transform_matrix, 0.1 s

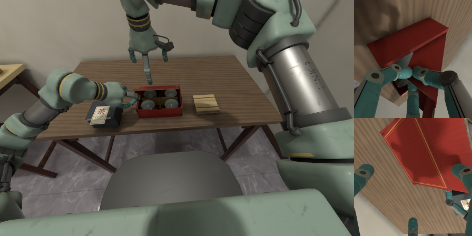R 559 63 234, 26 0 -96, -48 87 -13, 130, tips 0 -73 147, 63 36 147, -63 36 147. L 518 149 110, 52 -49 -70, 85 41 34, 4, tips 0 7 145, 8 -5 142, -11 -6 148. Base. Camera 100 -4 492, 60 -5 -80, -9 -100 0
right matrix: -0.836 -0.482 0.263 0.559 -0.499 0.866 0.002 0.063 -0.228 -0.130 -0.965 0.234; gripper: 0.130; thumb: 0.000 -0.073 0.147; index: 0.063 0.036 0.147; middle: -0.063 0.036 0.147
left matrix: -0.121 0.848 0.516 0.518 0.772 0.407 -0.489 0.149 -0.624 0.339 -0.704 0.110; gripper: 0.004; thumb: 0.000 0.007 0.145; index: 0.008 -0.005 0.142; middle: -0.011 -0.006 0.148
base: 0.000 0.000 0.000

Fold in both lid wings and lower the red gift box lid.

right matrix: -0.835 -0.483 0.263 0.555 -0.500 0.866 0.002 0.062 -0.228 -0.130 -0.965 0.230; index: 0.063 0.037 0.147; middle: -0.063 0.037 0.147
left matrix: -0.119 0.850 0.513 0.518 0.772 0.404 -0.490 0.148 -0.624 0.338 -0.705 0.109; gripper: 0.000; thumb: 0.000 0.006 0.144; index: 0.010 -0.006 0.143; middle: -0.001 0.000 0.142
